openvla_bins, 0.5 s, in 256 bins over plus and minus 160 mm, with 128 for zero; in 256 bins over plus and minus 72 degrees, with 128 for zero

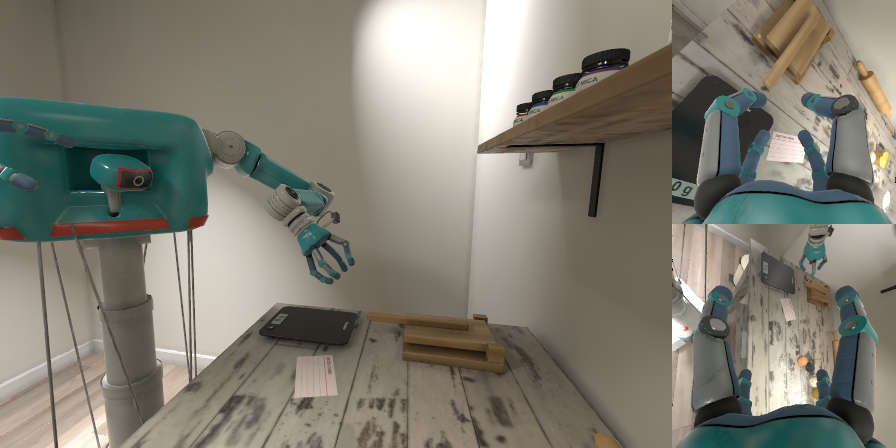R -398 -51 393, 60 51 62, 69 6 -72, 126, tips 0 -73 123, 72 0 123, 0 72 123, -72 0 123. L 8 109 721, 65 75 -11, 71 -65 -26, 54, tips 0 34 123, 34 0 123, 0 -34 123, -34 0 123. Camera 1273, 0 -99 -14

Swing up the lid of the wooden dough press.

128 128 128 128 128 128 255 128 128 128 128 128 128 128 128 128 128 128 128 127 130 132 130 125 129 110 128 128 128 128 128 128 128 128 128 128 128 128
